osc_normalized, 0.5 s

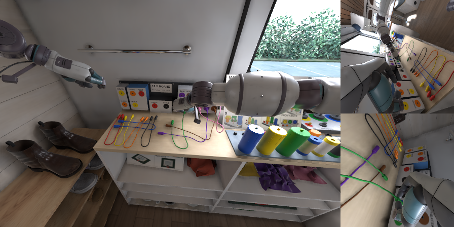R 823 -92 72, 58 -35 -74, 44 90 -9, 1, tips 23 43 133, 27 73 135, 8 56 78. L 756 335 254, 65 -6 -76, 9 100 0, 14, tips 24 -34 133, 26 -83 135, 8 -54 93. Base. Head 0 35. Camera 263 0 454, 81 0 -58, 0 -100 0

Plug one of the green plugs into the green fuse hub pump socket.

[0.098, -0.201, -0.085, -0.177, 0.401, 0.266, 1.00, 0.007, 0.054, -0.033, 0.012, -0.054, -0.039, 0.000, 0.000, 0.000, 0.000, 0.000, 0.000, 0.000, 0.000, 0.000, 0.76, 0.000, 0.000, 0.000, 0.000, 0.000, 0.000, 0.000, 0.000, 0.000, 0.000, 0.000, 0.000, 0.000, 0.000]
